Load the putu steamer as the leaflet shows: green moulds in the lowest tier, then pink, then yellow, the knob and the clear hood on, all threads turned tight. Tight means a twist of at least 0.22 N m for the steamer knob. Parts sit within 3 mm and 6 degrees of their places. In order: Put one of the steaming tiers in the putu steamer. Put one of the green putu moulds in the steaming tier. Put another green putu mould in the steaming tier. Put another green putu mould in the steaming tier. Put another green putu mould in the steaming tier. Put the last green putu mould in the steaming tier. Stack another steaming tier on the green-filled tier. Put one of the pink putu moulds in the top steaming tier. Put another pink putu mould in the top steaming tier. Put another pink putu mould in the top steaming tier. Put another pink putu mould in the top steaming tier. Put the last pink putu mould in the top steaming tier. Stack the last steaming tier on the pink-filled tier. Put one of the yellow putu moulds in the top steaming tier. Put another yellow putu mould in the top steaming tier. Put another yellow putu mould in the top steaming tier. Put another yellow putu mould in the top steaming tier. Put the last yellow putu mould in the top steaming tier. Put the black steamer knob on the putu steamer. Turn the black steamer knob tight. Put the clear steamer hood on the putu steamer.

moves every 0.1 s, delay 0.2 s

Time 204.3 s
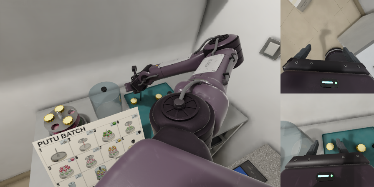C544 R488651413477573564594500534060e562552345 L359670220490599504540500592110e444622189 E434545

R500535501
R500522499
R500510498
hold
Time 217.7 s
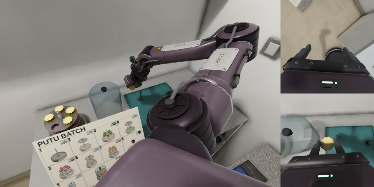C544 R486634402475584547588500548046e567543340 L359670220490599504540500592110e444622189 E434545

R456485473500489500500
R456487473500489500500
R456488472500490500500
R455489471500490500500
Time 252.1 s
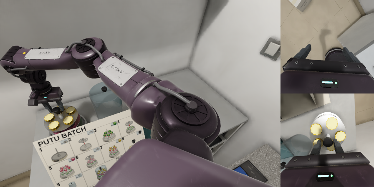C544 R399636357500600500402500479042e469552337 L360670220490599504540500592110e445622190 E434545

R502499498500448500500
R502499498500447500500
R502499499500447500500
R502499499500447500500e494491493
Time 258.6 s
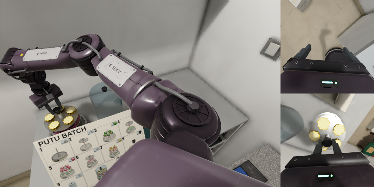C544 R398637356500600500433500426032e469549337 L360670220490599504540500592110e445622190 E434545

R503499499500519500500
hold
hold
R503499498500499500510
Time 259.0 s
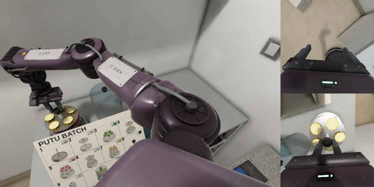C544 R399637356500600500403500475032e469552337 L360670220490599504540500592110e445622189 E434545

hold
hold
hold
R502499498501496500500
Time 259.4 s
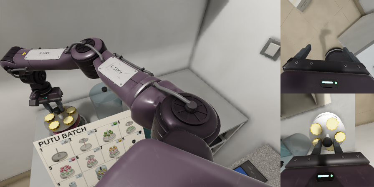C544 R399637356500600500403500475042e469552337 L360670220490599504540500592110e445622189 E434545

R501499499501477500500e494495495
R501499499500457500500 Le498500500
R501499498500449500500
R502499498500448500500
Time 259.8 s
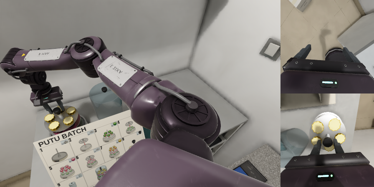C544 R399637357500600501413500451042e469551337 L360670220490599504540500592110e445622189 E434545

R502498499500447500500e495490494
R502499499500447500500
R502499499500447500500
R502500498500447500500
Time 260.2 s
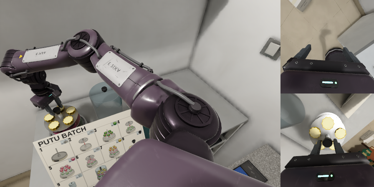C544 R399637356500600500476500403042e469547337 L360670220490599504540500592110e445622190 E434545

R502499498501447500500
R502499499501447500500e495501495
R502499499500447500500e495506496
R502499499500447499500e495508497
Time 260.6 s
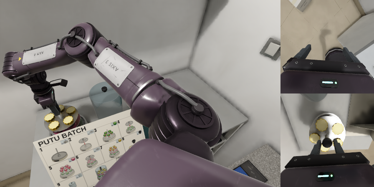C544 R399637356500600500555501416042e469542336 L360670220490599504540500592110e445622190 E434545

R502499499500447500500
R502500499500448500500e496501496
R502499499501447500500e495502495
R501499499500447500500e495504496
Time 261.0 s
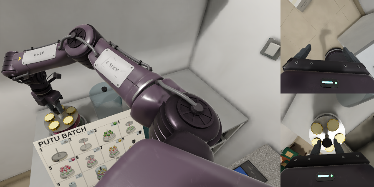C544 R399637356500600500599500483042e469543336 L360670220490599504540500592110e445622190 E434545

R501499499500447500500e495503496
R502499499500447500500e496505497
R502499499500447500500
R502499499500447500500e496504497
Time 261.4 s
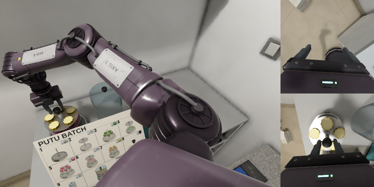C544 R399637356500600500580500561042e468543336 L360670220490599504540500592110e445622190 E434545

R502498498500447500500
R503500499500447500500e496504497
R501499499501447500500
R502499499500447500500e496505497
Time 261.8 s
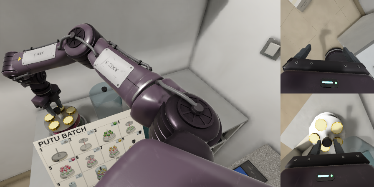C544 R399637356500600500510500600042e468543336 L360670220490599504540500592110e445622190 E434545

R502499498500447500500
R503500500500448500500e496505497
R501499499500447500500
R502499499500451500500
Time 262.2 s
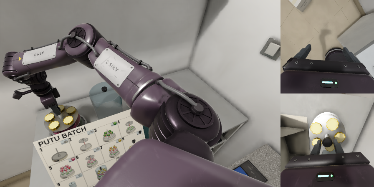C544 R399637356500600500434500575042e469543336 L360670220490599504540500592110e445622190 E434545

R502498498500469500500
hold
R502500499
hold
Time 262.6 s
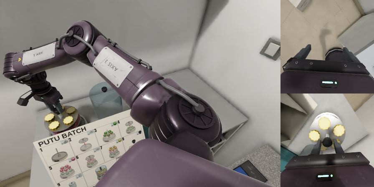C544 R399637356500600500404500527042e469541335 L360670220490599504540500592110e445622189 E434545

R502499499500500500485
R502499499
hold
hold
hold
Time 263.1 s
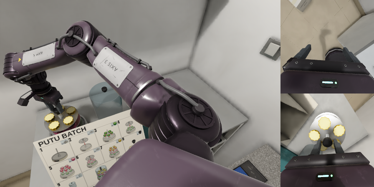C544 R399637356500600500404500526042e468541335 L360670220490599504540500592110e445622189 E434545

hold
R502499498500504500494
R502499498500523500500
R502499498500543500500
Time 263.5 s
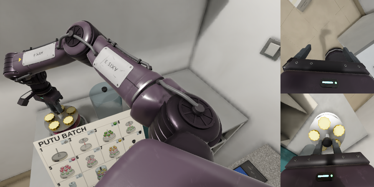C544 R399637356500600500404500527032e469541335 L360670220490599504540500592110e445622189 E434545

R502499499500552500500
R502499499500553500500
R502499499500553500500
R502499499500553500500
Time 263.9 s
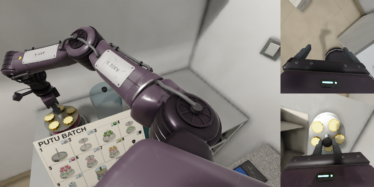C544 R399637356500600500440500580032e469545336 L360670220490599504540500592110e445622189 E434545

R502499499500553500500
R502499499500553500500e495505496
R502499499500554500500e495501496
R502499499500553500500e495500496
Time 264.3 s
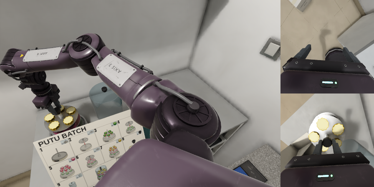C544 R399637356500600500518500598032e469549337 L360670220490599504540500592110e445622190 E434545

R502499499500553501500
R502499499500553501500e497503497
R502499500500553500500e494500495
R502499500500553500500
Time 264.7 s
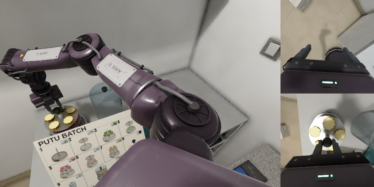C544 R399637356500600500584500554032e469549337 L360670220490599504540500592110e445622190 E434545

R502499500500554500500e495503497
R502499500500554501500
R503499500500553501500e498500497
R503499500500553500500 Le497499499
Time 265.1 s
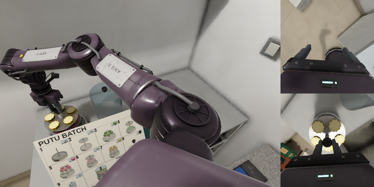C544 R399637356500600500599500485032e469549337 L360670220490599504540500592110e445622190 E434545

R503499500500553500500e496500497
R503499500501553500500
R503499500501553500500e496501497
R503499499500553500500e495500495
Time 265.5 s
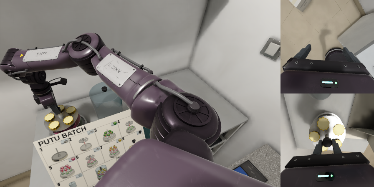C544 R398637356500600500556500417032e469549337 L360670220491599504540500592110e446622190 E434545

R503499499500553500500
R503499499500553500500e495504496
R503499499500554500500e495500496
R503499499500553500500
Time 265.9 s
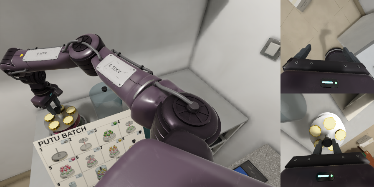C544 R398637356500600500467500405032e469549337 L360670220490599504540500592110e446622190 E434545

R503499499500553500500
R503499499500549500500e495508497
R503499499500530500500
R503499498500510500500
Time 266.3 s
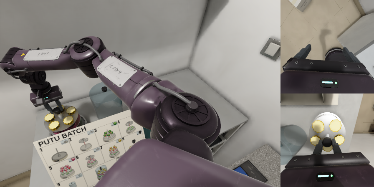C544 R399637356500600500409500459032e469551337 L360670220490599504540500592110e446622190 E434545

hold
hold
R503499498500500500510
hold
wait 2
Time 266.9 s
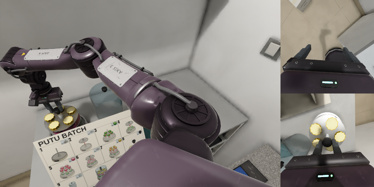C544 R399637356500600500403500476032e469552337 L360670220490599504540500592110e446622190 E434545

hold
hold
R501500499500496500500
R501500499501477500500
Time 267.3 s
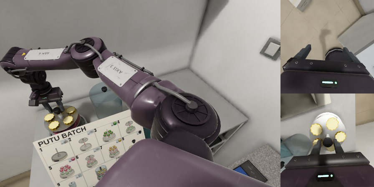C544 R399637356500600500403500476042e469552337 L360670220490599504540500592110e445622190 E434545

R502499498501457500500
R503498498500449500500e496491495
R502498499500447500500
R502499499500446500500
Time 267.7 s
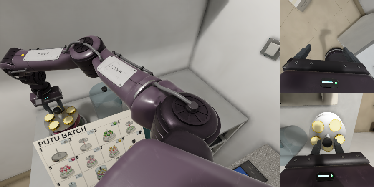C544 R399637356500600501417500444042e469550337 L360670220490599504540500592110e445622190 E434545

R502500498500447500500
R502499498500447500500
R501498499500447500500
R502499499500447500500
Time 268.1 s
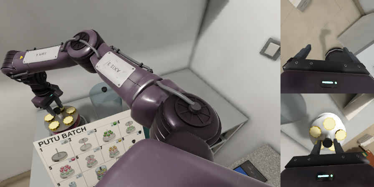C544 R399637356500600500485500401042e469546337 L360670220490599504540500592110e445622189 E434545

R502499499501447500500e495501495
R502499499501448500500
R502500499500448500500e495505496
R502499499500447500500
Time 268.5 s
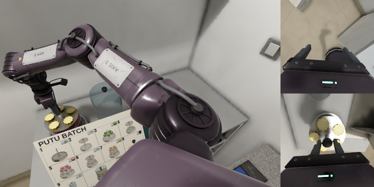C544 R399637356500600500562500422042e469544336 L360670220490599504540500592110e445622190 E434545

R503500499500447500500e495502495
R501499498500447500500e495506496
R501498499501447500500e495506496
R502499500501447500500e496505497
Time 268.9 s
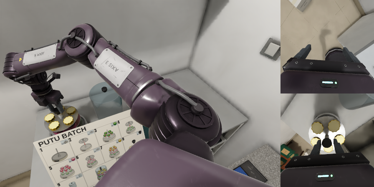C544 R399637356500600500598500481042e469543336 L360670220490599504540500592110e445622190 E434545

R502499499500447500500
R502499499500447500500e495501495
R502499498500447500500e495505496
R502499499500447500500e496504497
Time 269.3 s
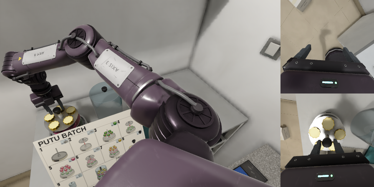C544 R399637356500600500574500567042e469543336 L360670220490599504540500592110e445622190 E434545

R502499499500447500500e496505497
R502499499500447500500
R502500499500447500500e495501495
R502499498500447500500e495505496
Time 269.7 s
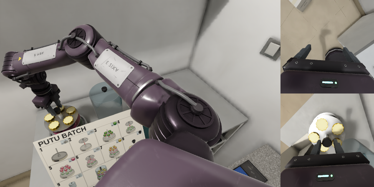C544 R399637356500600500501500600042e469544336 L360670220490599504540500592110e445622190 E434545

R502499498500447500500e495505496
R502499499501447500500
R502499499500451500500
R502498499500470500500
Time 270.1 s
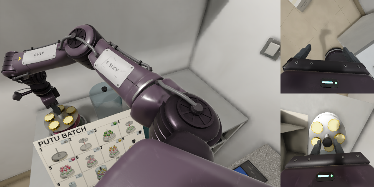C544 R399637356500600500427500569042e469544336 L360670220490599504540500592110e445622190 E434545

R502499499500490500500
hold
hold
hold
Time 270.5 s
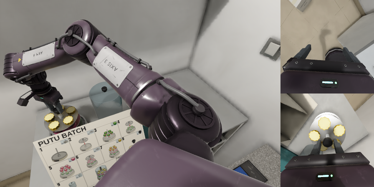C544 R399637356500600500404500527042e468541335 L360670220490599504540500592110e445622190 E434545

hold
R501499499500500500480
hold
hold
R502499499
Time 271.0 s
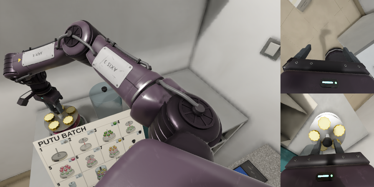C544 R399637356500600500404500528042e468541335 L360670220490599504540500592110e445622190 E434545

hold
hold
R502499499500511500500
R502499499500530500500
R502499499500543500500
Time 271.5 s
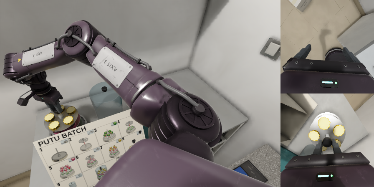C544 R399637356500600500404500528032e468541335 L360670220490599504540500592110e445622190 E434545

R502499499500546500500
R502499499500547500500
R502499499500547500500
R502499499500547500500
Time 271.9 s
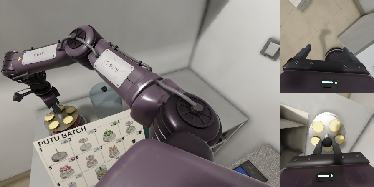C544 R399637356500600500434500576032e469545336 L360670220490599504540500592110e445622190 E434545

R502499499500547500500
R502499499500541500500
R502499499500532500500e495504496
R502499499500526500500
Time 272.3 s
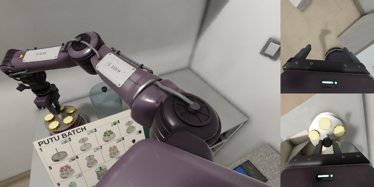C544 R399637356500600500493500600032e469549337 L360670220490599504540500592110e445622190 E434545

R502499499500525500500e495501496
R502499499500525500500
R502499499500524500500
R502499499500524500500e495502496
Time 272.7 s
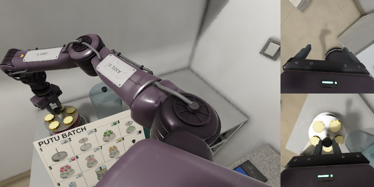C544 R399637356500600500545500589032e469549337 L360670220490599504540500592110e445622190 E434545

R502499499500525500500
R502499500500525500500e495501496
R502499500500525500500
R502499499501520500500
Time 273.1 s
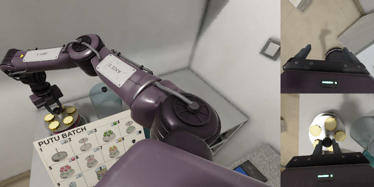C544 R399637356500600500574500567032e469550337 L360670220490599504540500592110e445622190 E434545

R502499499501511500500
hold
hold
R503499499500502500500
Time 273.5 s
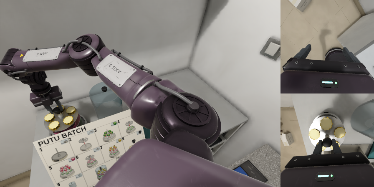C544 R398637356500600500588500547032e469549337 L360670220490599504540500592110e445622190 E434545

hold
R503499499500502500528
hold
hold
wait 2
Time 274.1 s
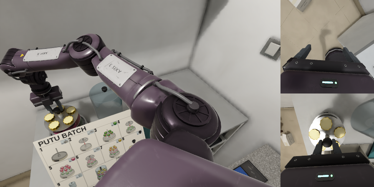C544 R399637356500600500589500546032e469550337 L360670220490599504540500592110e446622190 E434545

hold
hold
hold
R501494498500499500500e496496497
R502485498501498501500e499486497
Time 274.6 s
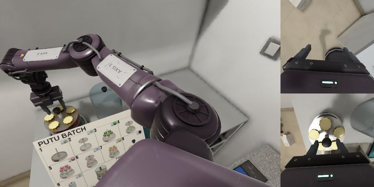C544 R399637356500600500589500545060e469550337 L360670220490599504540500592110e445622190 E434545

R506472503503493502500e508478504
R511460510507485504500
R518456517510482507500
R525460524511482508500
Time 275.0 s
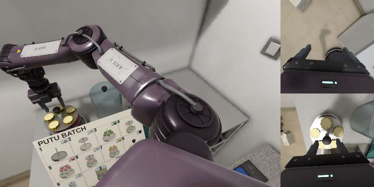C544 R399632356499600502588500548060e472543339 L360669220491599504540500592110e446622190 E434545

R531467530510484509490
R535475532510486510500
R538483532510488511500
R539489531508491510500
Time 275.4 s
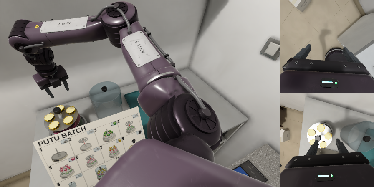C544 R409613368484597516570500571060e494533350 L360670220490599504540500592110e445622190 E434545

R541496530507493509500
R542503529507494509500
R541512528506495508500
R540520526504496506500
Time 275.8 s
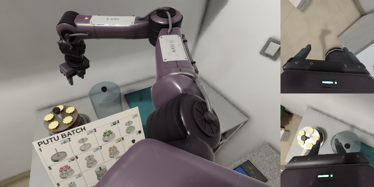C544 R426608382466591525559500581050e523540356 L360669220490599504540500592110e445622190 E434545

R535529521502498504500
R528537515501499502500
R519535510
R509527504
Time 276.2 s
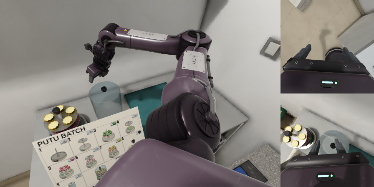C544 R443617394455585528554500584050e545554353 L359669220490599504540500592110e444622190 E434545

R503516500
R501506498
hold
hold
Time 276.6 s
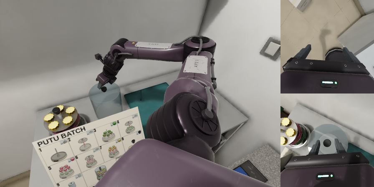C544 R448630397455585528553500585050e549557352 L359670220490599504540500592110e444622189 E434545

R501498499
hold
hold
R499498499
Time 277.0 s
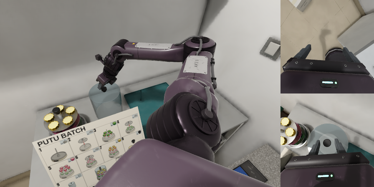C544 R448630397455585528553500585050e549557352 L359669220490599504540500592110e444622190 E434545

hold
R500498499
hold
hold
R501507498
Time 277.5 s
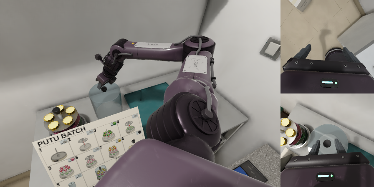C544 R448630398455585528553500585050e548556352 L359670220490599504540500592110e444622190 E434545

R500515499
R500517499
R500514498
R501508498
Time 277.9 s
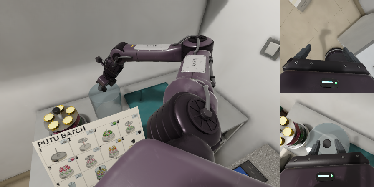C544 R447633398455585528553500585050e547556353 L359669220490599504540500592110e444622190 E434545

hold
hold
R501498499500499500472
hold
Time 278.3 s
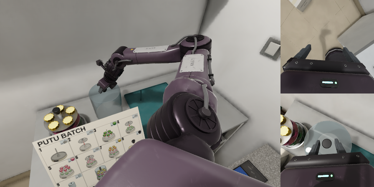C544 R447638397455585528553500585050e546556353 L359669220490599504540500592110e444622189 E434545

hold
R501499498
R501499498
R501499499501501500500
